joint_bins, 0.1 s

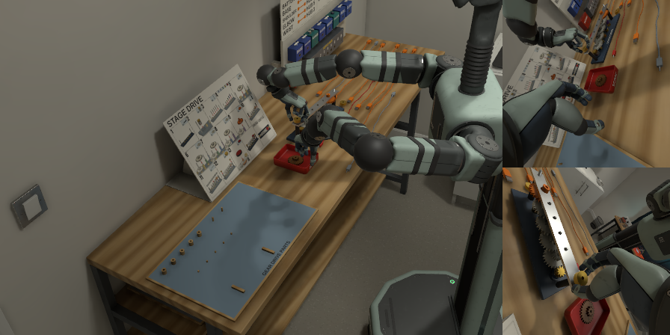R joints 103 1 -12 36 33 -107 141, 538 -302 101, 0 1 -100, -100 7 0, 26, tips 11 20 104, 20 59 105, 5 58 105, -8 36 47. L joints 110 24 73 100 42 -6 -71, 497 -24 138, 0 0 -100, -45 89 0, 40, tips 13 -13 105, 20 -65 105, 6 -66 106, -9 -34 55. Torso joints 744. Base. Camera 479 1378 1203, 11 -78 -62, -99 -9 -7

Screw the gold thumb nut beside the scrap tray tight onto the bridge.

138 116 122 152 118 151 105 89 128 128 128 128 127 128 128 129 128 128 128 129 128 128 128 128 128 128 128 128 128 128 128 128 128 128 128 128 128 128 128 128 128 128 128 128
